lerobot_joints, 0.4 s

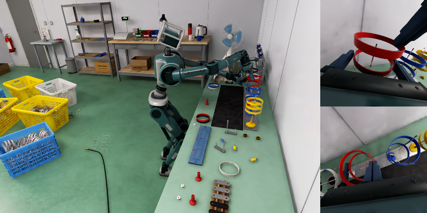R joints 102 13 -91 51 72 -85 64, 686 -150 260, 44 -21 -87, -43 -90 0, 1. L joints 72 7 -80 58 -7 -10 79, 711 -105 200, 76 -64 -9, -65 -76 1, 110. Torso joints 361. Base. Camera 113 -1751 887, -9 88 -47, 100 7 -6
{"right_j1.pos": 101.8, "right_j2.pos": 12.6, "right_j3.pos": -91.2, "right_j4.pos": 51.0, "right_j5.pos": 71.9, "right_j6.pos": -85.2, "right_j7.pos": 63.7, "right_grip.pos": 1, "left_j1.pos": 72.3, "left_j2.pos": 6.8, "left_j3.pos": -80.5, "left_j4.pos": 57.8, "left_j5.pos": -7.0, "left_j6.pos": -9.9, "left_j7.pos": 79.4, "left_grip.pos": 100, "t1.pos": 360.8, "forward.pos": 0.0, "left.pos": 0.0, "turn_left.pos": 0.0}

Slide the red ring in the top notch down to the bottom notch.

{"right_j1.pos": 101.8, "right_j2.pos": 12.6, "right_j3.pos": -91.2, "right_j4.pos": 51.0, "right_j5.pos": 71.9, "right_j6.pos": -85.2, "right_j7.pos": 63.7, "right_grip.pos": 0, "left_j1.pos": 72.6, "left_j2.pos": 4.8, "left_j3.pos": -80.2, "left_j4.pos": 54.4, "left_j5.pos": -6.9, "left_j6.pos": -8.6, "left_j7.pos": 79.2, "left_grip.pos": 100, "t1.pos": 360.8, "forward.pos": 0.0, "left.pos": -0.2, "turn_left.pos": 0.0}
